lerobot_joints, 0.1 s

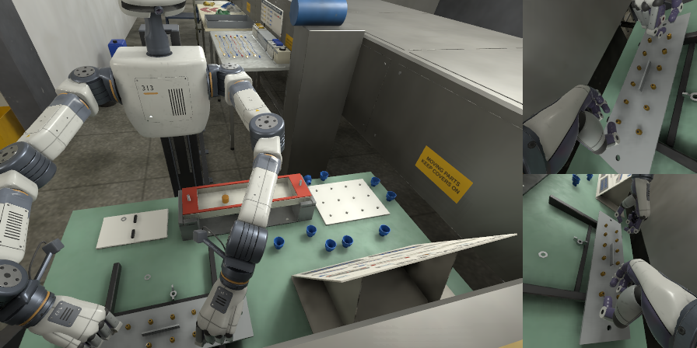R joints 77 21 -70 38 102 -69 -61, 724 -161 57, 0 0 -100, 34 94 0, 10, tips 18 29 106, 18 64 108, 6 43 74, -10 40 66, -21 39 60. L joints 86 12 -99 37 108 -46 -21, 769 81 63, -1 0 -100, -76 65 1, 10, tips 17 -29 106, 18 -64 108, 6 -44 74, -10 -40 66, -21 -39 60. Torso joints 632. Base. Camera 990 97 690, -73 21 -65, 24 97 5
{"right_j1.pos": 76.7, "right_j2.pos": 20.6, "right_j3.pos": -70.2, "right_j4.pos": 37.7, "right_j5.pos": 102.3, "right_j6.pos": -69.0, "right_j7.pos": -61.4, "right_grip.pos": 10, "right_thumb_x.pos": 17.6, "right_thumb_y.pos": 29.1, "right_thumb_z.pos": 106.2, "right_index_x.pos": 17.6, "right_index_y.pos": 64.1, "right_index_z.pos": 107.6, "right_middle_x.pos": 6.3, "right_middle_y.pos": 43.5, "right_middle_z.pos": 74.3, "right_ring_x.pos": -10.0, "right_ring_y.pos": 40.3, "right_ring_z.pos": 66.0, "right_little_x.pos": -21.4, "right_little_y.pos": 39.2, "right_little_z.pos": 59.6, "left_j1.pos": 86.0, "left_j2.pos": 12.2, "left_j3.pos": -98.6, "left_j4.pos": 37.4, "left_j5.pos": 107.9, "left_j6.pos": -46.3, "left_j7.pos": -21.0, "left_grip.pos": 10, "left_thumb_x.pos": 17.5, "left_thumb_y.pos": -29.4, "left_thumb_z.pos": 106.2, "left_index_x.pos": 17.5, "left_index_y.pos": -64.3, "left_index_z.pos": 107.9, "left_middle_x.pos": 6.3, "left_middle_y.pos": -43.6, "left_middle_z.pos": 74.3, "left_ring_x.pos": -10.0, "left_ring_y.pos": -40.1, "left_ring_z.pos": 66.1, "left_little_x.pos": -20.9, "left_little_y.pos": -39.3, "left_little_z.pos": 59.6, "t1.pos": 632.1, "forward.pos": 0.0, "left.pos": 0.0, "turn_left.pos": 0.0}

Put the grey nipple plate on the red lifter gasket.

{"right_j1.pos": 76.7, "right_j2.pos": 20.7, "right_j3.pos": -70.2, "right_j4.pos": 37.8, "right_j5.pos": 102.3, "right_j6.pos": -69.0, "right_j7.pos": -61.4, "right_grip.pos": 10, "right_thumb_x.pos": 17.6, "right_thumb_y.pos": 28.9, "right_thumb_z.pos": 106.3, "right_index_x.pos": 17.5, "right_index_y.pos": 63.6, "right_index_z.pos": 107.6, "right_middle_x.pos": 5.8, "right_middle_y.pos": 43.5, "right_middle_z.pos": 74.3, "right_ring_x.pos": -9.6, "right_ring_y.pos": 40.3, "right_ring_z.pos": 66.0, "right_little_x.pos": -21.1, "right_little_y.pos": 39.1, "right_little_z.pos": 59.8, "left_j1.pos": 85.7, "left_j2.pos": 12.7, "left_j3.pos": -99.2, "left_j4.pos": 38.8, "left_j5.pos": 106.7, "left_j6.pos": -44.6, "left_j7.pos": -19.5, "left_grip.pos": 10, "left_thumb_x.pos": 17.3, "left_thumb_y.pos": -29.3, "left_thumb_z.pos": 106.2, "left_index_x.pos": 17.4, "left_index_y.pos": -64.4, "left_index_z.pos": 108.0, "left_middle_x.pos": 6.2, "left_middle_y.pos": -43.1, "left_middle_z.pos": 74.2, "left_ring_x.pos": -10.1, "left_ring_y.pos": -40.5, "left_ring_z.pos": 66.1, "left_little_x.pos": -20.6, "left_little_y.pos": -39.4, "left_little_z.pos": 59.7, "t1.pos": 632.1, "forward.pos": 0.0, "left.pos": -0.1, "turn_left.pos": 0.0}
